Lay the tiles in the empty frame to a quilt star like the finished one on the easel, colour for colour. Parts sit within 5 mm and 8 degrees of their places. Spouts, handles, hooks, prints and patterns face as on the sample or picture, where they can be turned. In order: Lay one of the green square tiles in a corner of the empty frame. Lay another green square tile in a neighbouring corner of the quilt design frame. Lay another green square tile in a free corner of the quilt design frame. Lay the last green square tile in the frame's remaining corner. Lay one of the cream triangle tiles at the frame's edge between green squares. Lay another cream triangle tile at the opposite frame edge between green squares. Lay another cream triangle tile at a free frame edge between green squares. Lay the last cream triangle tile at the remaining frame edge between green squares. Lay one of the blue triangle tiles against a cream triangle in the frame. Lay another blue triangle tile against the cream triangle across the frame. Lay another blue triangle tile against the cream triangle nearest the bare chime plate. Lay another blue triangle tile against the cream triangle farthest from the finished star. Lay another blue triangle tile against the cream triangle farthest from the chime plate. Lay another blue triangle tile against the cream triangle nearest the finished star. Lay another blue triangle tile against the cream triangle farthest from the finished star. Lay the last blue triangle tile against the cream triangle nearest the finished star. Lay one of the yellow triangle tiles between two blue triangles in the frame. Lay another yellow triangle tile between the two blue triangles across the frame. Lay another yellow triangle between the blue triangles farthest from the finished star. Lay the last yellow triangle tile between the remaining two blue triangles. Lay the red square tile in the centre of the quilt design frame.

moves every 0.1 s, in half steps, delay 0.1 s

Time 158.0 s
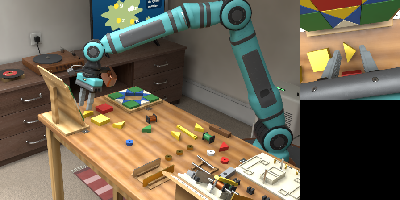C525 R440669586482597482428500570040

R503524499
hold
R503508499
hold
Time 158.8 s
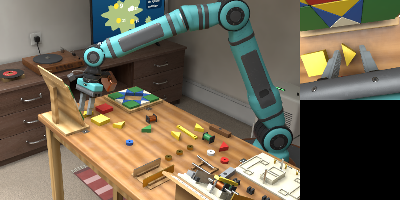C525 R440673586483597482428500569040

hold
hold
hold
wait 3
R503476499
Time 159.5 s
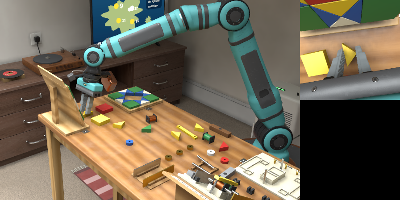C525 R440673586483597482428500569025

R504450500501500503500
R517430515502502504500
R531428533504504505500
R553440558506504506500
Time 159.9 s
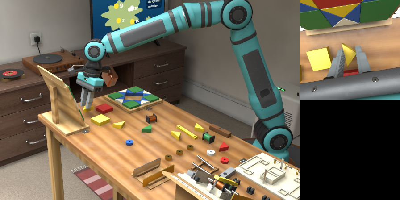C525 R442664588481597483429498570025

R570456578507504507500
R583474590507504507500
R590488599507506507500
R592496598507506507500
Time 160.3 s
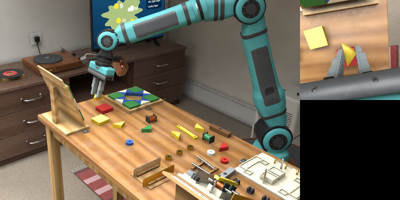C525 R453659601477596487430493572025

R591498600509506508500
R592500598509506508500
R591504600509506508500
R591514600510506506500
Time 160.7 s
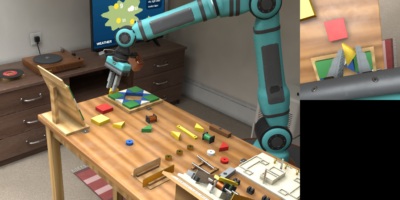C525 R468659617472596491433487573025

R588524594509504505500
R568534572507504504500
R547536550507504504500
R525530525
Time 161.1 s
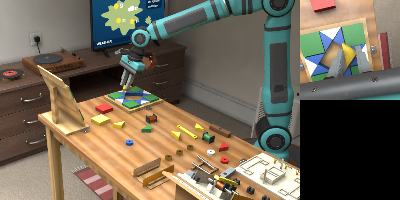C525 R479663630469595496436482574025

hold
hold
hold
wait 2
R503504499
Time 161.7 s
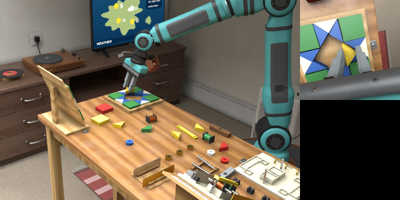C525 R480665631469595497436481575025

R503508499
R503514499
R502516501
R502516501
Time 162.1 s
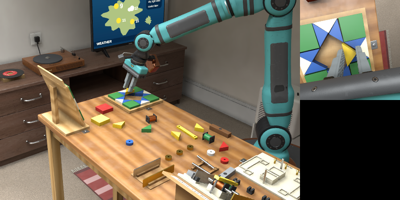C525 R480667631469595497436481575025

R503516499
R503516499
R503516499
R502514501
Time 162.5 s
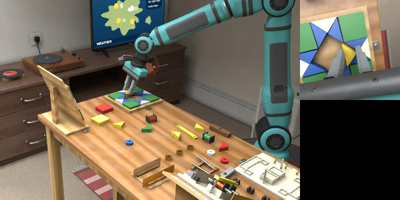C525 R480669631469595497436481575025

R500512504
R498508508
hold
hold
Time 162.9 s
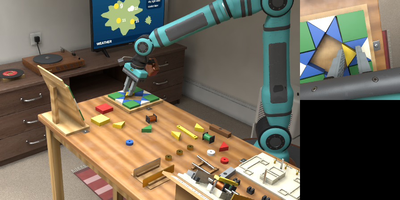C525 R480671632469595497436481575025

hold
hold
R502500501500500500516
hold
hold
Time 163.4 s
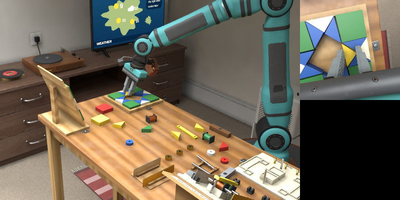C525 R480671632469595497436481575040

hold
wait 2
R503482499
R501466494
R503452469500504496500
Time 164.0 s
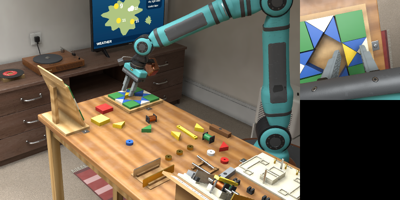C525 R480670633469595497436481575041

R501454437501508491500
R499464401501512487500
R497478379500514484500
R496490364500514481500
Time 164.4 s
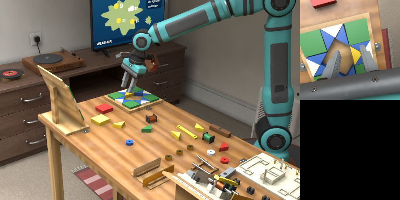C525 R480663622473596499439484577041

R496496357500514481500
R497500355499514483500
R495502354499514483500
R497504355497512482500
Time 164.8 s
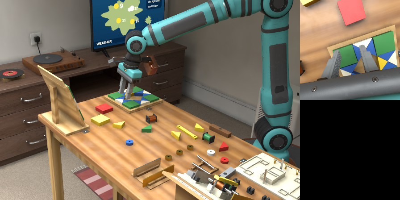C525 R478662600483599501444489582041

R495504354497512482500
R498510354497512482500
R498516358497510482500
R499526387498510485500
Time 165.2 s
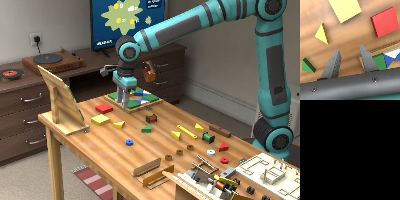C525 R478662580492600502449494586041

R500532420497508486500
R501526456
hold
hold
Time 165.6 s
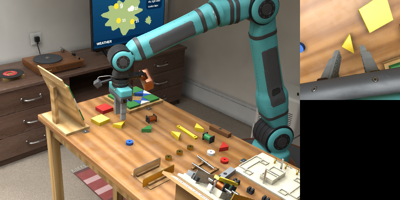C525 R477667565500600501453499588041

hold
hold
R501514498
R503524499500502500500
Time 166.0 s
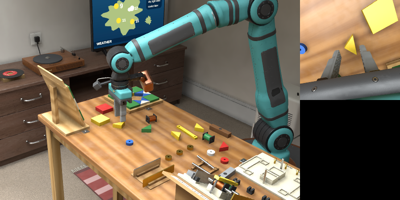C525 R477667564500600500453500588041

R503534499
R503534499
R503526499
R503516499
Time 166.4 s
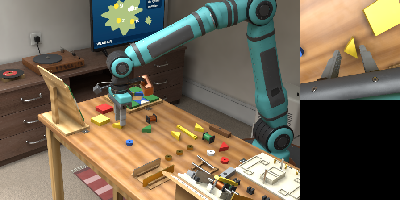C525 R477672564500600500453500588041

hold
hold
R500502500500500500475
hold
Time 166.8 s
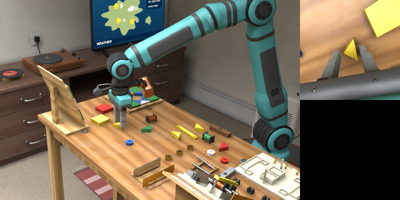C525 R477673564500600500453500589041

hold
hold
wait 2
R503476499
R503452502
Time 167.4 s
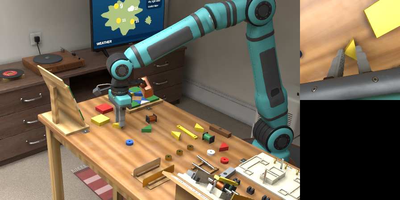C525 R477673564501600500453500589025

R508430517497496501500
R514428539496492500500
R523440570495490497500
R529458595493488496500
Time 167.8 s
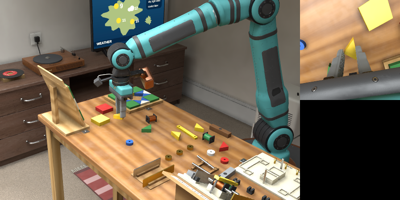C525 R478663567501600499451501587025

R533476611493488496500
R535488620493488496500
R538496622493488496500
R537498623494488494500
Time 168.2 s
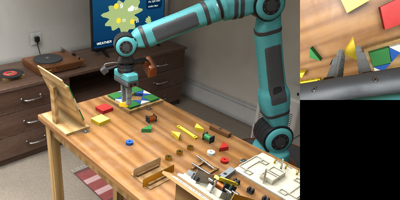C525 R484659587504600494445507583025

R538502622494488494500
R537506623494488494500
R537514621494488494500
R536524613494488494500
